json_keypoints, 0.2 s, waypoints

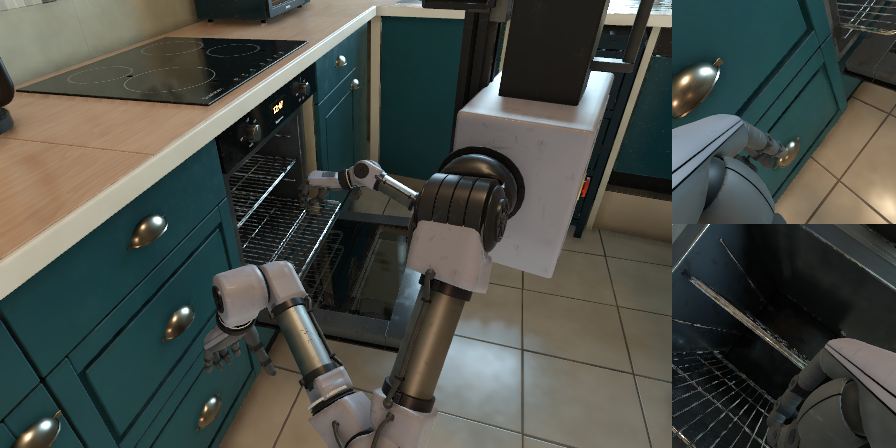R 629 -206 508, 52 24 -82, 74 35 57, 0, tips 15 41 124, 21 51 125, 5 49 125, -11 51 122, -29 52 109. L 363 354 529, -31 -1 -95, -95 8 31, 96, tips 15 12 123, 26 -105 124, 5 -106 125, -16 -106 122, -40 -102 103. Base. Camera -92 728 1219, 45 -69 -56, -85 -52 -4
{"right": {"points": [567.2, -235.1, 606.4, 621.9, -209.9, 502.2, 636.8, -202.9, 513.6], "thumb": [15.0, 40.6, 123.9], "index": [20.7, 51.0, 125.2], "middle": [5.0, 49.5, 125.0], "ring": [-11.1, 50.9, 121.7], "little": [-29.1, 51.9, 109.3]}, "left": {"points": [400.2, 354.6, 643.1, 308.2, 358.4, 546.8, 418.3, 349.6, 511.2], "thumb": [15.0, 12.0, 123.1], "index": [25.9, -105.4, 124.4], "middle": [5.0, -106.2, 125.3], "ring": [-16.1, -106.4, 121.7], "little": [-39.7, -102.0, 103.2]}, "base": [0.0, 0.0, 0.000]}

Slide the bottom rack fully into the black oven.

{"right": {"points": [516.5, -242.3, 588.1, 569.9, -217.1, 483.1, 585.2, -209.9, 494.6], "thumb": [15.6, 44.3, 122.8], "index": [20.7, 48.8, 124.3], "middle": [5.0, 48.9, 124.9], "ring": [-11.6, 51.6, 121.8], "little": [-29.3, 51.9, 109.3]}, "left": {"points": [401.4, 354.5, 643.4, 309.6, 358.3, 546.9, 419.7, 349.6, 511.5]}, "base": [-0.2, 0.0, 0.000]}
